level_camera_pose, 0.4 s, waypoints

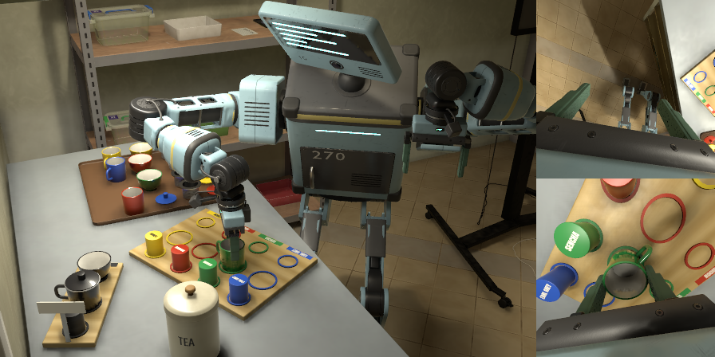R -90 822 1199, 0 100 0, -20 0 98, 61. L 372 597 1181, 0 100 0, -98 0 17, 110. Base. Camera 1654, 0 46 89, 100 0 0
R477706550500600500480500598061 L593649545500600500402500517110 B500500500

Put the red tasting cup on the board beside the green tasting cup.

R477705550500600500480500598072
